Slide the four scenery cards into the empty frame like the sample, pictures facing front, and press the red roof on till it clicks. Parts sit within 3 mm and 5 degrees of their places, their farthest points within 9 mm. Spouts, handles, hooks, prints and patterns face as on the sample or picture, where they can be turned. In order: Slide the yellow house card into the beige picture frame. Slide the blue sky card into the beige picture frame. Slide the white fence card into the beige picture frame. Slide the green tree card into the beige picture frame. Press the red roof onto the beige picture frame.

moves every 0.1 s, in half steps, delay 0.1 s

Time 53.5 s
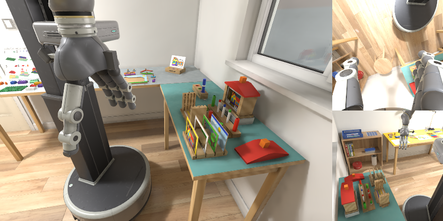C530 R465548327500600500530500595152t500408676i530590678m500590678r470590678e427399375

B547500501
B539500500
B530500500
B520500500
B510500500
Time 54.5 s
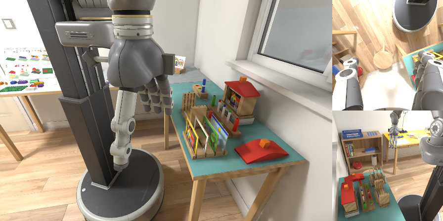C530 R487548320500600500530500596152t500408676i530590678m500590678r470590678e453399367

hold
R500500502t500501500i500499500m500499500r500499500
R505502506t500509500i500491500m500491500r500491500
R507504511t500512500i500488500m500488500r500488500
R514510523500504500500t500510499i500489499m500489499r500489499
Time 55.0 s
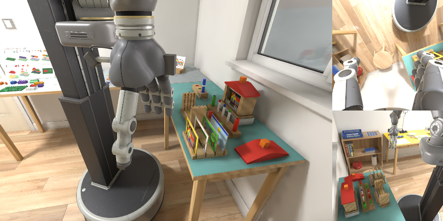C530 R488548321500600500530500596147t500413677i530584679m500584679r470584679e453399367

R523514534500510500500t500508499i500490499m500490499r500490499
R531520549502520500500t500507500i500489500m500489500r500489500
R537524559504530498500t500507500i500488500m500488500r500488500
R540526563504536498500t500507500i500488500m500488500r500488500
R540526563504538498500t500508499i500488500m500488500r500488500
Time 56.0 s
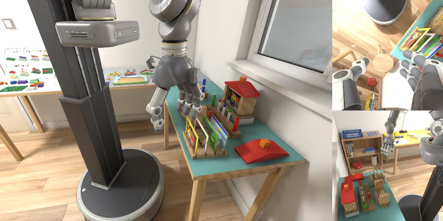C530 R507560351504600503577495564086t500438676i530547678m500547678r470547678e472401374

R542526565502538496500t500511500i500488500m500488500r500488500
R540528565502540496500t500511500i500488500m500488500r500488500
R538532565502540496500t500512500i500488500m500488500r500488500
R538536561502536496500t500512500i500488500m500488500r500488500
R537540559502532496500t500512500i500488500m500488500r500488500
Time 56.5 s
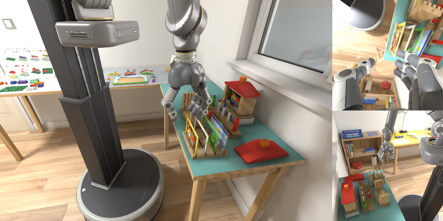C530 R518569369508600502595492531051t500454676i530529678m500529678r470529678e485405381

R533548553502524496500t500512500i500494500m500494500r500494500
R528552546500512498500t500512500i500495500m500495500r500495500
R521550530500504498500t500513500i500496500m500496500r500496500
R514544519t500513500
R505532510t500503499i500498499m500498499r500498499
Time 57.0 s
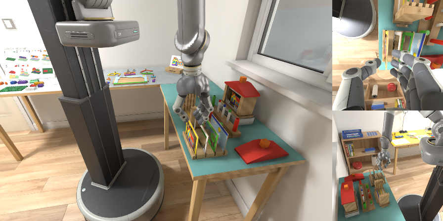C530 R526582381510599501598490516023t500472676i530518678m500518678r470518678e499415384

R500522504t500511496i500493498m500493498r500493498
R500512500t500503500i500499500m500499500r500499500
R500506500t500511497i500496499m500496499r500496499
Rt500499502i500503501m500503501r500503501
Rt500503500i500499500m500499500r500499500
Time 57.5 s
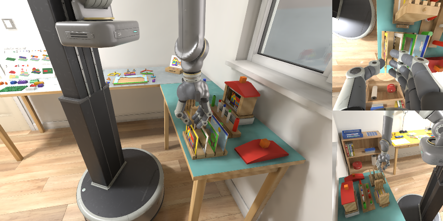C530 R526587382511599502598489516008t500483674i530514677m500514677r470514677e502421381

Rt500498502i500503501m500503501r500503501
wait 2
R500504502500500502500
R500510504
R500518504500500502500
R498522500
R498520500
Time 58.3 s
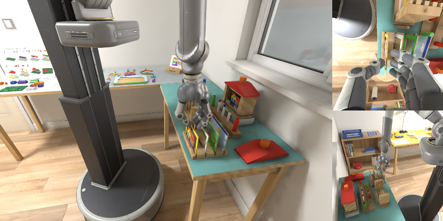C530 R526589382509600502598490516013t500481676i530517678m500517678r470517678e504423382

R500512500
R500506500
hold
hold
hold
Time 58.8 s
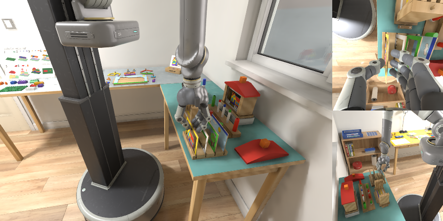C530 R526592382509600502598491516013t500481676i530517678m500517678r470517678e505426381

Rt500506500i500495500m500495500r500495500
hold
Rt500506500i500495500m500495500r500495500
Rt500506500i500495500m500495500r500495500
Rt500505500i500495500m500495500r500495500
Rt500504498i500498499m500498499r500498499
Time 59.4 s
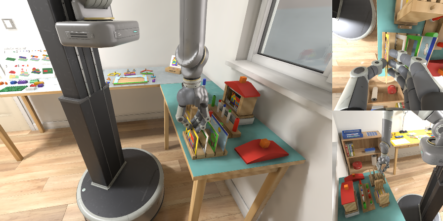C530 R526592382509600502598491516001t500487676i530511678m500511678r470511678e505426381

Rt500513494i500494497m500494497r500494497
Rt500521489i500490495m500490495r500490495
R500494500t500523488i500489495m500489495r500489495
R500482500t500523488i500488495m500488495r500488495
R500462500t500522488
R500440500
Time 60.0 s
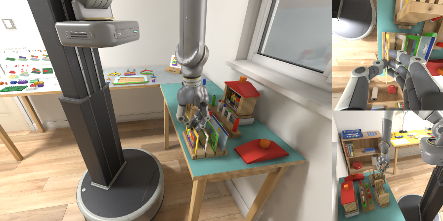C530 R526590382509600502598490516000t500489676i530510678m500510678r470510678e504424381

R502418500
R502404504
R504404518
R505416538
R510436561500500500500e473448581
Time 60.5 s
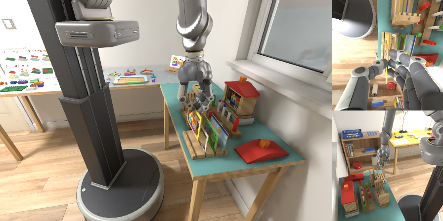C530 R526566385510599502598490516000t500489675i530510678m500510678r470510678e491401397

R512458585e487464583
R515476599e497478581
R515488603502500500500e505488578
R513496603502500498500
R513500603
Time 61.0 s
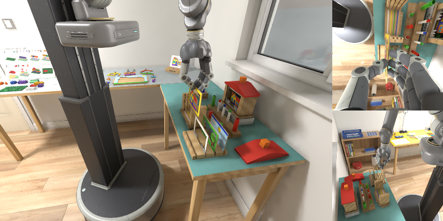C530 R530557407510599502598489516000t500489675i530510678m500510678r470510678e490396415

R513502601
R515504595
R511510577
R507516552
R502516528
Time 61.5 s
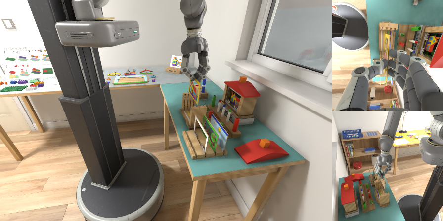C530 R533558433511599502598489516000t500489675i530510678m500510678r470510678e492397435

R503512510
R500506502
R500502500
hold
hold
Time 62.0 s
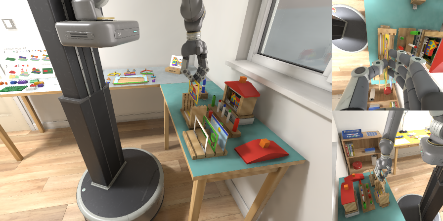C530 R534561437511599502598489516000t500489675i530510678m500510678r470510678e494399437

hold
R498504500
R498506500
R498508500500498500500
R500508500
R500508500
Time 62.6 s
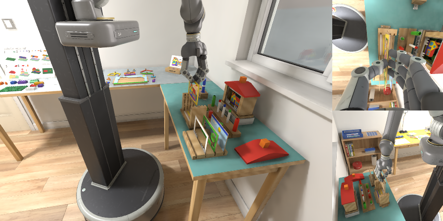C530 R533563437511599502598489517000t500489675i530510678m500510678r470510678e495400436

R500510500
R498516500
R500520500
R500530500
R500540500
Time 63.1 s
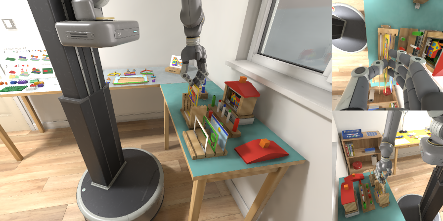C530 R533567437511599502598489517000t500490675i530510678m500510678r470510678e499403435

R500550500
R500556500
R500558500
R500556498
R500550500
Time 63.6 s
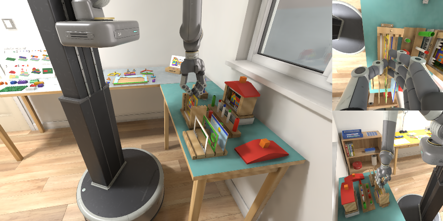C530 R533582437511599502598489517000t500489675i530510678m500510678r470510678e510414430

R500540500
R500528500
R500518500
R500510500
hold
